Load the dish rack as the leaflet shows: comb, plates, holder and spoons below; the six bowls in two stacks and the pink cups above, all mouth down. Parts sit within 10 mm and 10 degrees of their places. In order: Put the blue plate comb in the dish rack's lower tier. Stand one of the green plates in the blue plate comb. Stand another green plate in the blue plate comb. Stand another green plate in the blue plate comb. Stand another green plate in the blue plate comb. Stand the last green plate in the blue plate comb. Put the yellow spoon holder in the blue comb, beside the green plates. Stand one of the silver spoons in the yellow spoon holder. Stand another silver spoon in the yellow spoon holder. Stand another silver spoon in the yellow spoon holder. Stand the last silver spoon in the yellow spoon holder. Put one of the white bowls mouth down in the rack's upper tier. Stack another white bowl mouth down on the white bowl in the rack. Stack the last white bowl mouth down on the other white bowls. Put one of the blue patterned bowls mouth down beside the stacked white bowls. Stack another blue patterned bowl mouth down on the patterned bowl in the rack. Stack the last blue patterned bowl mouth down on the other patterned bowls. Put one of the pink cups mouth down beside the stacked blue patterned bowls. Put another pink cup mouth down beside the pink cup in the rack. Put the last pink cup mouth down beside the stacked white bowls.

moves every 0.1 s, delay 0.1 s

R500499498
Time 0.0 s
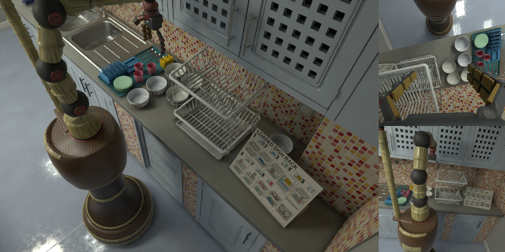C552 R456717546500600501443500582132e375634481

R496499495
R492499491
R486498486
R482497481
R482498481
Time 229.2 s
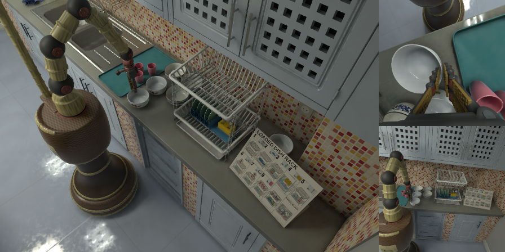C552 R407838593506599490452512587005e366678566

hold
hold
R500498499
R500493499
R500487499
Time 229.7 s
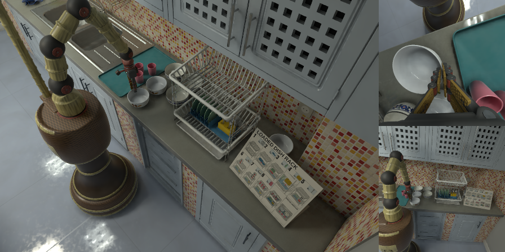C552 R407838593506599489452512587003e366678566

R500480499
R500476499
R500478499
R500483499
R500490499
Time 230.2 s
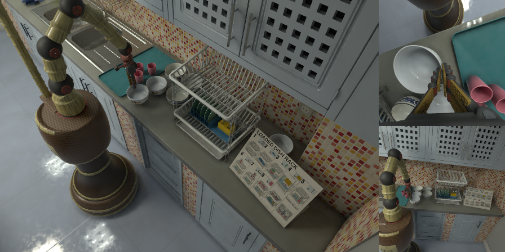C552 R406828593506599490452512587003e361673561

hold
hold
hold
hold
R499498498
hold
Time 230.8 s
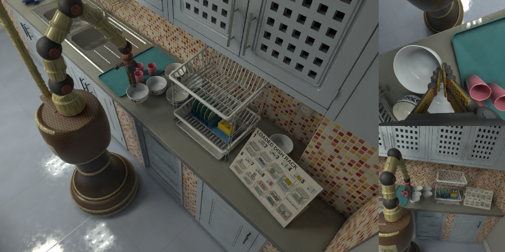C552 R407827593506599490452512587003e360672561

R500498498
hold
hold
hold
R505488494503500499500
R512476489507501499500
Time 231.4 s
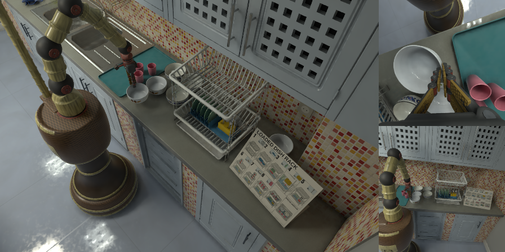C552 R407827593506599490452512587003e360672560

R519463483511502500500
R524456479512502500500
R526452479513503500500
R526452481513504500500
R525452482514504500500
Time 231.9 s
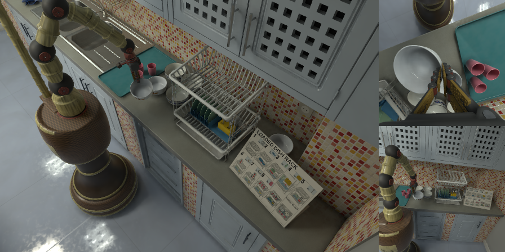C552 R418806584506599512455492589003e351664543

R524451483514505500500
R523449484513506500500
R522448485513507500500
R521448486513508499500
R521448488514510499500
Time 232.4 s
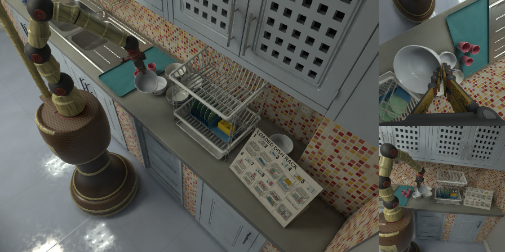C552 R431780576509593536465469588003e340659532

R520447489513511499500
R520446490513511499500
R520447490513512499500
R521447490513512499500
R522447488512513498500
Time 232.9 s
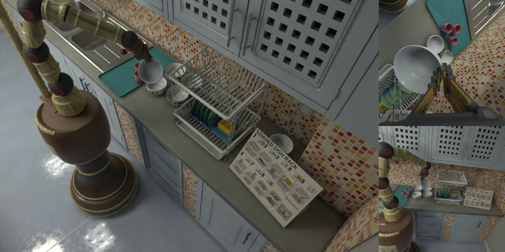C552 R442752570519581555482448583003e333657529

R523448486512513498500
R525450484512512498500
R528454482512511498500
R532457479511510497500
R535461477512509497500
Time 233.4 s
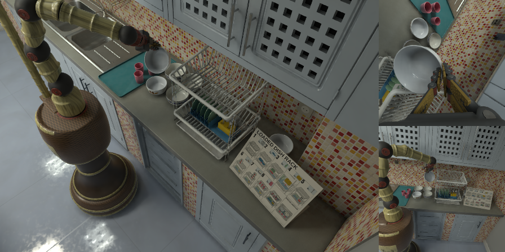C552 R456726562534567566497431572003e331657528

R538465476512508497500
R541470475513508497500
R544476475513507497500
R547483476514507497500
R550491480515507496500
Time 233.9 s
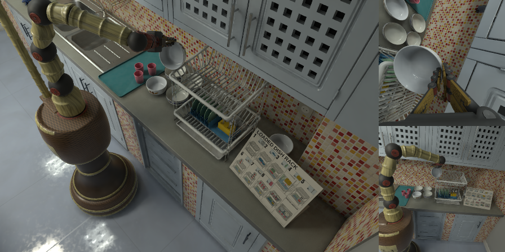C552 R478711549546550574503416555003e345658524

R551498484516507496500
R551506490517508496500
R550513496518508495500
R547521504518509494500
R545526509518509495500
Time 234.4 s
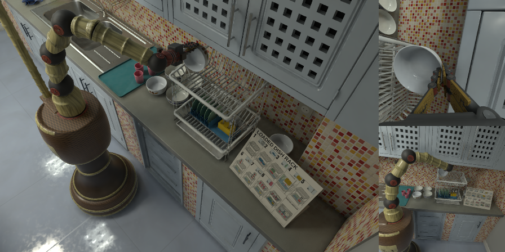C552 R506713543557523579502404527003e368666516

R542529513517510495500
R539530515516510495500
R530528515513508496500
R521521512510506497500
R509510507506503498500
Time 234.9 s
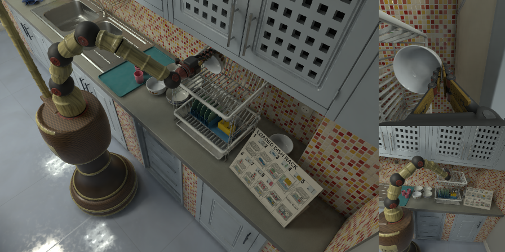C552 R528728549569497572496400499003e387679516

R500502503
R497499501
hold
hold
hold
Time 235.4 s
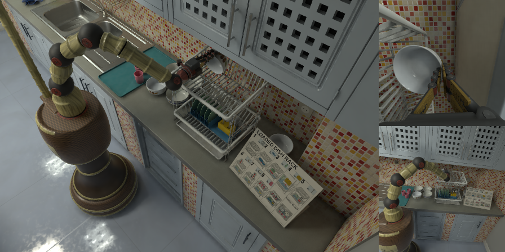C552 R529729550571494571495400496003e391682517

R498498501
R497498502
hold
R497498502
hold
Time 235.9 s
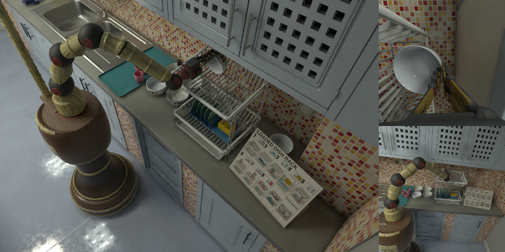C552 R529730551571494571495400496003e391682517

hold
R499503501500500500500
R500508503499501501500
R500512503498501502500
R498511502498500502500
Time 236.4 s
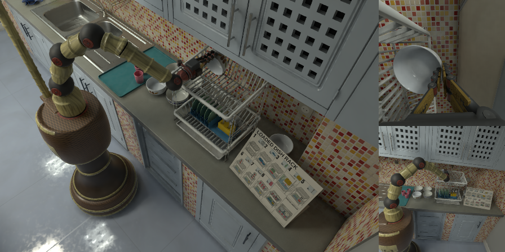C552 R530733552571495570496400497003e391682517

R497506500498500502500
R498505500
hold
hold
R498505500499499501511
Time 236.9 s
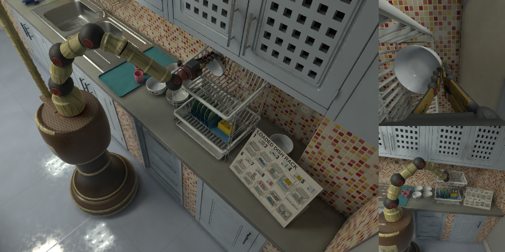C552 R530734552571497570497400498003e392683517

R498505500
hold
hold
R497501501500500501500
hold
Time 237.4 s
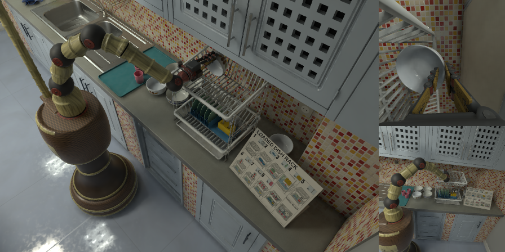C552 R530736552571498571498400499018e392683517

R496499499499500501500
R492500495497500502500
R488500490496500504500
R485501487496500505500
R485502487495500506500
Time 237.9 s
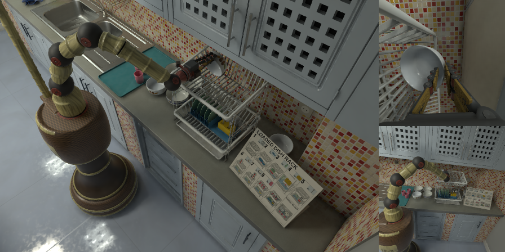C552 R527736549571503570502400502018e390681517

R486503488495500506500
R487503489495500505500
R487502489495500505500
R487500490495500506540
R488500491496500504540
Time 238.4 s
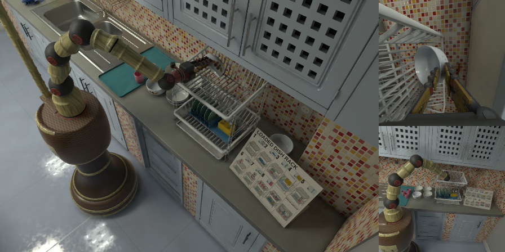C552 R520738543570516569512401511017e383676515

R488502491496500503540
R489506491496500503540
R491505492496500504540
R492506494494500507540
R493506496492499509540
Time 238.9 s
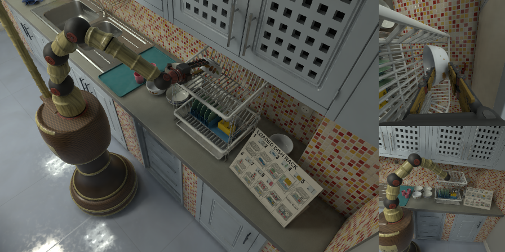C552 R516741538569526568519403518042e379674514

R495507498491499509540
R498509500490500510540
R501510503489500511540
R505510506489500511540
R509510509491500509540
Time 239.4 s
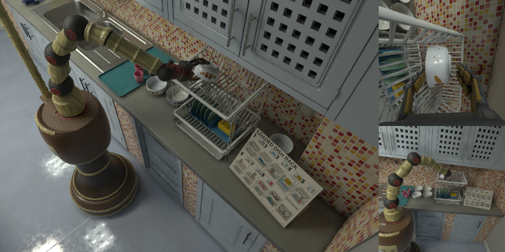C552 R515747538561550561536413535086e378672516

R511509512493500507540
R511509514493500506532
R511508513493501506500
R506506508494500506500
R500502502494500506500
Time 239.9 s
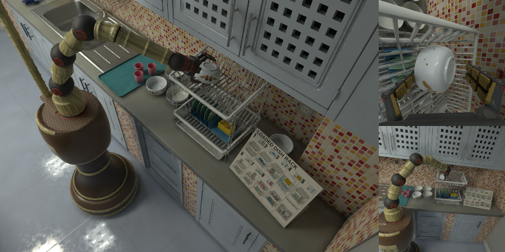C552 R522753545553566553547425546129e385674520

R495500497496500505500
R494497496497500502500
R495497497499500501500
R499495501
R504496505
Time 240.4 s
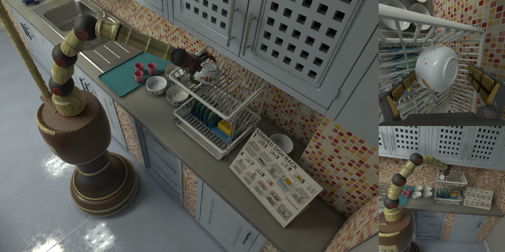C552 R521753544549572549552430550132e387675521

R506498508
R504499506
hold
hold
hold
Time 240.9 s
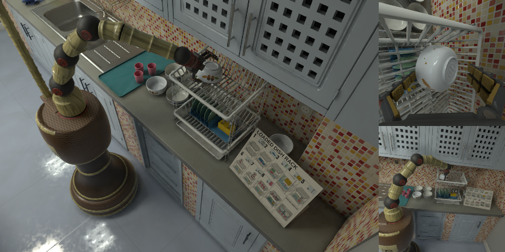C552 R524753546549572549552430550132e389676522

hold
hold
hold
hold
R497497500
R497496499
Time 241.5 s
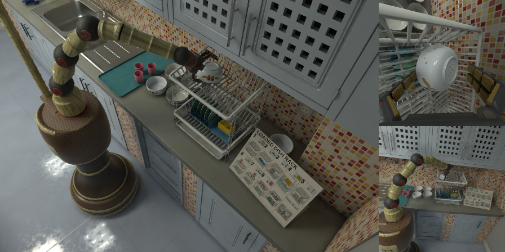C552 R524753546549572549552430550132e389676522

hold
hold
hold
R496493498
R493488495
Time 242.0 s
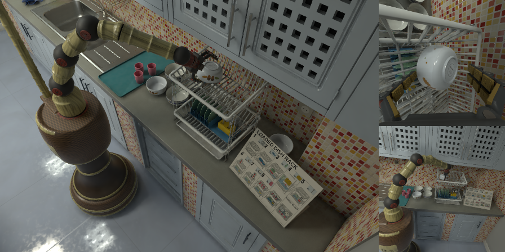C552 R523752546549572549552430550132e389676522

R490481492
R487478489
R485473487
R484471486
R485474487
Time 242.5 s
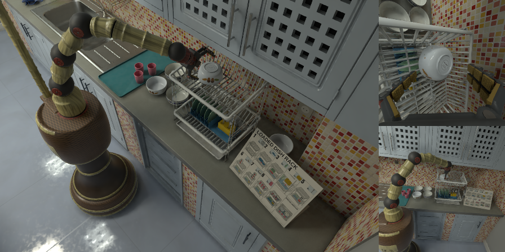C552 R518741541549572549551430550132e383672520

R488481489
R493490495
R497496499
hold
hold
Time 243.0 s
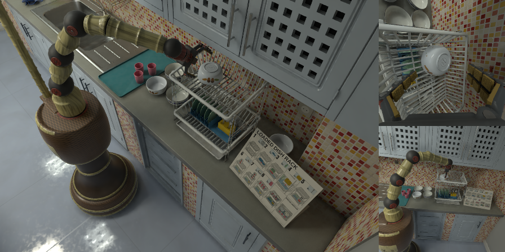C552 R514735537549572549552430550132e378669519

R502502501505503505500
R506507503510505510500
R508510503512506513500
R507508503512506513500
R503504503513507512500
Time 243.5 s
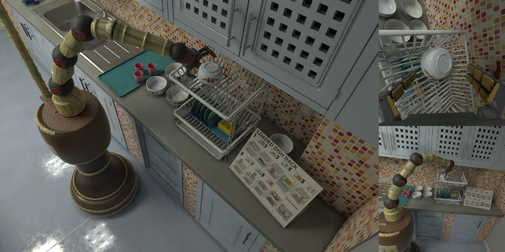C552 R518739538542572556565433536132e385673518

R501502503513507512500
R500500503513506512500
R501500503512505512500
R502500502512506512500
R502500502513506512500
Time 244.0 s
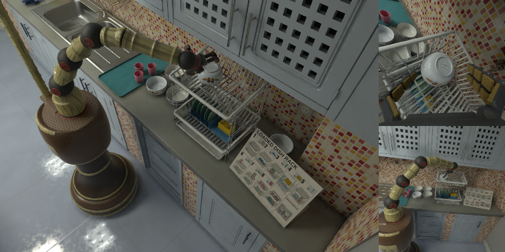C552 R519741540533566567582445514132e394680514

R502500502513506512500
R503500502513506512500
R503500503512506512500
R504501504512506512500
R505501504513506512500
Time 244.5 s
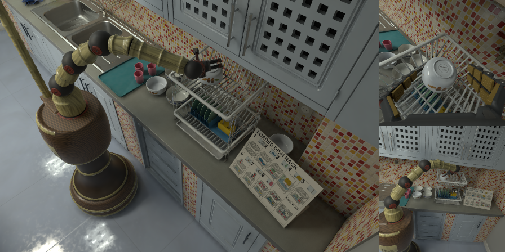C552 R522742541527557578593465493132e401687510

R506501504513506512500
R507500504513506513500
R507500503512506512500
R503500502507504507500
hold
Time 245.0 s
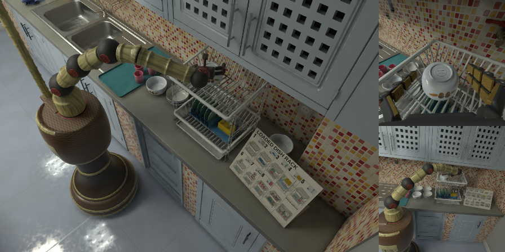C552 R526743543524546586597489479132e409695508

hold
hold
R499502504
R500506509
R501510514
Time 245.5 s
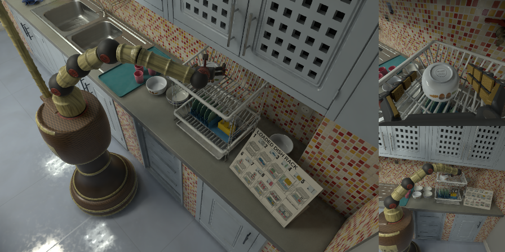C552 R526744544524544586597491478132e409695508

R500511517
R500513516
R499513513
R499513507
R498512502
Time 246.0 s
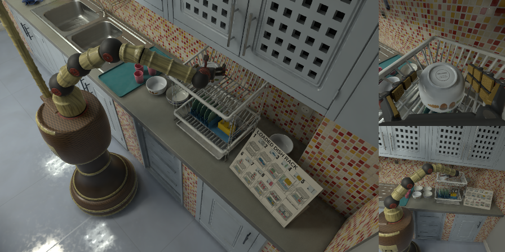C552 R528752552524544586597491478132e410696511

R498507500
hold
hold
R497497501501500500484
hold
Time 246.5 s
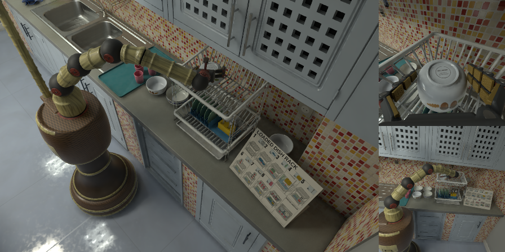C552 R528755552524544586597491478132e411697511

hold
hold
hold
hold
R498497500
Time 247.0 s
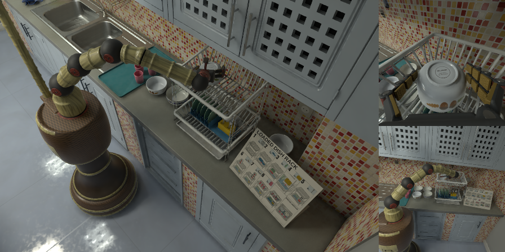C552 R528755552524543587597491477127e411697511

R498492500
R498486501
R498487500
hold
hold
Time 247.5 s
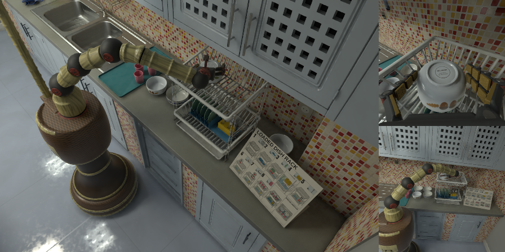C552 R528751552524544587597491478127e410696511

R498498500
R498498500
R496499497
R494501494
R495505495
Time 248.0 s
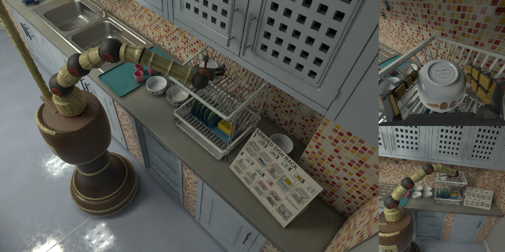C552 R527752551524543587597491477127e410696511

R497507498499500500510
R498505500
hold
hold
R498498500
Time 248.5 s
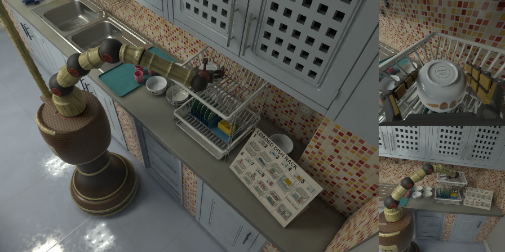C552 R527755550524544586597491477128e410697510

hold
hold
hold
R497488497
R496478492
R493472481
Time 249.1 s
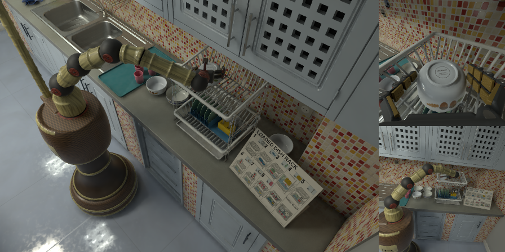C552 R527754550524544586597491477132e410696510

R489473474500500499460
R484474478500500499460
R478476489498499498460
R470478510496497496500
R462481526494496495460
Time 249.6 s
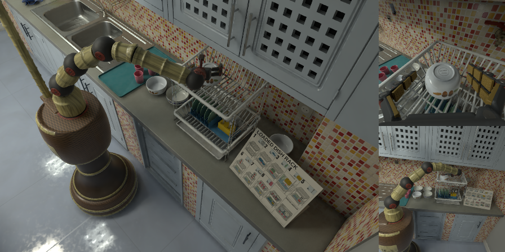C552 R521741540525544586597489478129e403690507

R458485535493495493460
R458488536492495492460
R460493535491494491460
R462499535490494490460
R464508536489494490460
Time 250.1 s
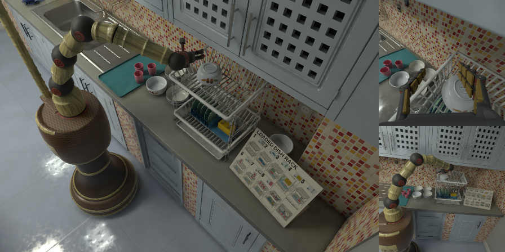C552 R500734557525551582595473487087e383672518

R466516537487494492460
R470525535486494495460
R473532532485495497468
R476538529484497500500
R478540526484498503500
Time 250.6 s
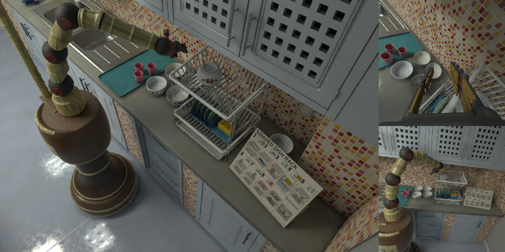C552 R484746576525566570592460505042e368665528

R481542524484499505500
R482544523483499506500
R483545522484499507500
R484546521484500507500
R485547521485500508500
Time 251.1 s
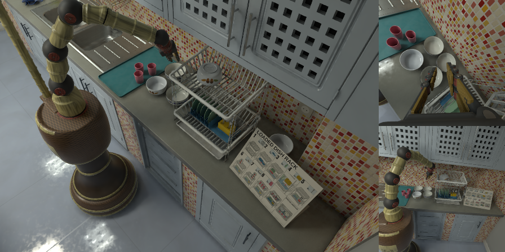C552 R475769589517586548594471517028e370666537

R486546521485500508500
R486546520485499508500
R486546521486499508500
R487546522487500508500
R487546521487500507500
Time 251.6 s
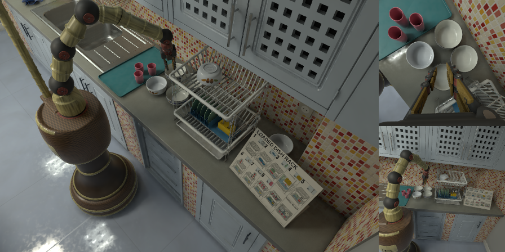C552 R468795600503597523597492523028e382675551

R487545521487499507500
R487543521488498506500
R489536518491499505500
R492527513493499504500
R495513506
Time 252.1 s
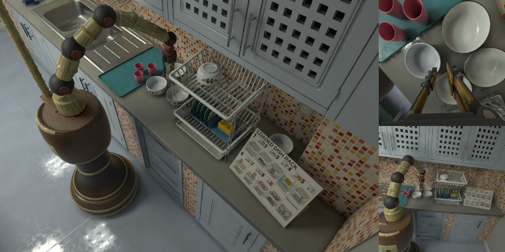C552 R463819611490600500597509524028e394690568

hold
hold
hold
hold
hold
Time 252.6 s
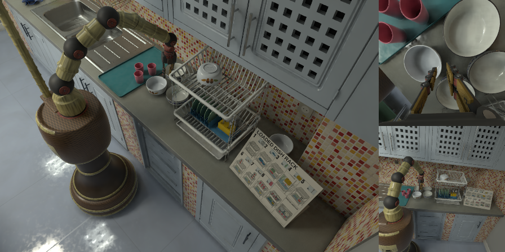C552 R461823613488599497596512525028e396693570

R500499501
R500499500
hold
hold
hold
R498504499
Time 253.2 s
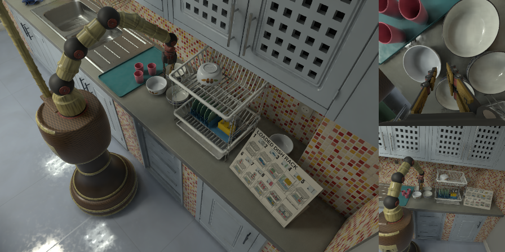C552 R462823613488599497596512525028e396694571

R497510498
R496517497
R495520497
R495520497
R496517498
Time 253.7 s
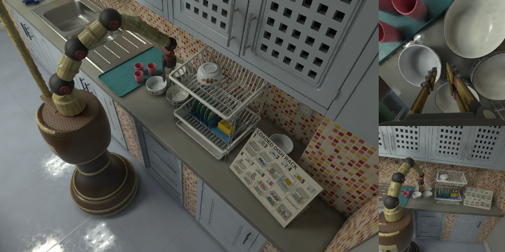C552 R461831612488599497596512525028e398697572

R497515499
R497514499
R497508499
hold
R499498500
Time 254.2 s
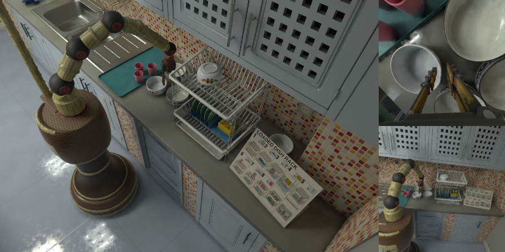C552 R460839612488599497596512525028e400700573

R499498500500500500472
hold
hold
hold
R499498499
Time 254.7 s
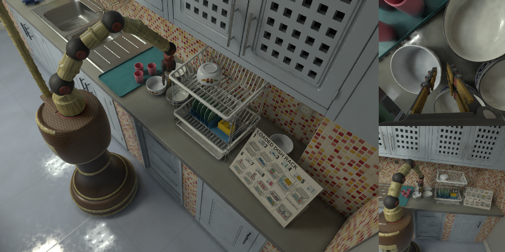C552 R460839612488599497596512525028e400700573

hold
hold
hold
hold
hold
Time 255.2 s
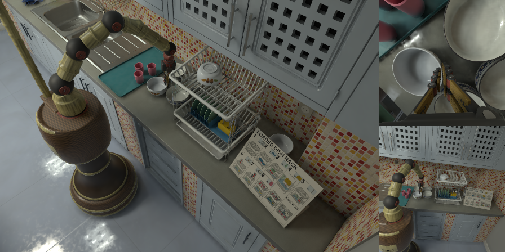C552 R460838612488599497596512525003e400700573

R499497499
R499493499
R499487500
R499479500
R499475500
